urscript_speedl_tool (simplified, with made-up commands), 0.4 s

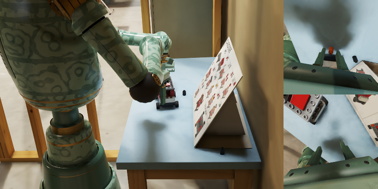R 6 603 1241, 0 100 0, 81 0 -59, 60. L 45 671 1491, -4 95 -32, 100 1 -10, 34. Base. Camera 1440, -3 42 91, 100 8 0

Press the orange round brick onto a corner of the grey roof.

right: speedl(in_tool([0.000, 0.000, 0.000, 0.00, 0.00, 0.00]), a=5)
right: rq_move(116)
left: speedl(in_tool([0.002, 0.001, 0.008, 0.00, 0.00, 0.00]), a=5)
left: rq_move(177)
set_base([0.000, 0.000, 0.000])
